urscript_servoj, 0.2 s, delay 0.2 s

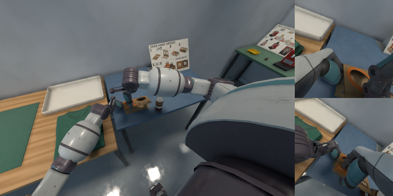R joints 45 53 -46 124 43 -95 71, 528 -225 134, -29 10 -95, 90 -29 -31, 33, tips 22 30 153, 30 84 154, 6 84 154. L joints 47 15 -61 90 36 -50 79, 622 -227 17, -23 -71 -67, -95 2 30, 0, tips 21 -46 154, 26 -59 153, 9 -55 79. Torso joints 544. Base. Head -38 50. Camera 117 -47 719, 51 -40 -76, -62 -79 0
servoj([0.7828, 0.9235, -0.8025, 2.1721, 0.7436, -1.6621, 1.2413]) # right
rq_move(184) # right
set_thumb([0.022, 0.030, 0.153]) # right
set_index([0.030, 0.084, 0.154]) # right
set_middle([0.006, 0.084, 0.154]) # right
servoj([0.8170, 0.2684, -1.0655, 1.5622, 0.6236, -0.8742, 1.3760]) # left
rq_move(255) # left
set_thumb([0.021, -0.046, 0.154]) # left
set_index([0.026, -0.059, 0.153]) # left
set_middle([0.009, -0.055, 0.079]) # left
set_torso([0.544])
set_base([0.000, 0.000, 0.0000])
set_head([-0.6677, 0.8724])

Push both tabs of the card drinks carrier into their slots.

servoj([0.7910, 0.9179, -0.8034, 2.0011, 0.8184, -1.4948, 1.0561]) # right
rq_move(182) # right
set_thumb([0.021, 0.031, 0.153]) # right
set_index([0.030, 0.086, 0.155]) # right
set_middle([0.006, 0.085, 0.155]) # right
servoj([0.8151, 0.2621, -1.0757, 1.5425, 0.6173, -0.8764, 1.3694]) # left
set_thumb([0.023, -0.063, 0.148]) # left
set_index([0.027, -0.050, 0.149]) # left
set_middle([0.009, -0.056, 0.079]) # left
set_base([0.000, 0.000, -0.0001])
